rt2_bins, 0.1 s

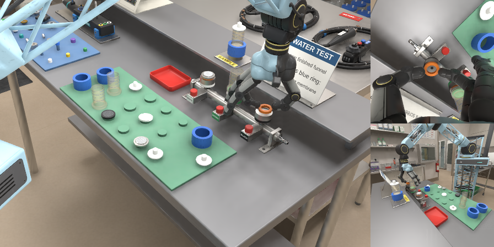R 746 -406 956, 0 1 -100, -29 96 1, 28, tips 0 -28 158, 30 100 173, 0 23 160, -30 100 173. Camera -231 -595 1626, 73 32 -60, 42 -91 4

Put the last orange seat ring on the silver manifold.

0 129 128 127 129 128 128 232 128 128 128 128 128 128 128 128 128 128 128 128
